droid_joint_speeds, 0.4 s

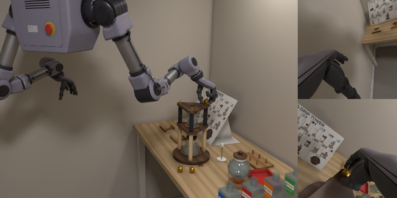R joints 15 15 88 -13 -79 50, 532 -446 301, 0 1 -100, 63 -78 0, 30, tips 15 25 124, 22 69 126, 5 69 125, -11 40 65, -27 37 59. L joints -27 14 133 7 -68 10, 333 306 291, 0 -1 -100, -100 0 0, 96, tips 15 12 123, 26 -105 124, 5 -106 125, -16 -106 122, -40 -102 103. Torso joints 779. Base. Camera -827 -835 706, 85 45 -27, 47 -88 -1

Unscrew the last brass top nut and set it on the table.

[0.62, -0.23, -0.95, -0.56, -0.81, 1.74, 0.80, 0.000, 0.011, 0.000, -0.002, -0.015, 0.000, 0.000, -0.017, 0.000, 0.000, 0.000, 0.000, 0.000, 0.000, 0.000, 0.00, 0.00, 0.00, 0.00, 0.00, 0.00, 0.00, 0.000, 0.000, 0.000, 0.000, 0.000, 0.000, 0.000, 0.000, 0.000, 0.000, 0.000, 0.000, 0.000, 0.000, 0.000, 0.000, 0.000, 0.000, 0.000]
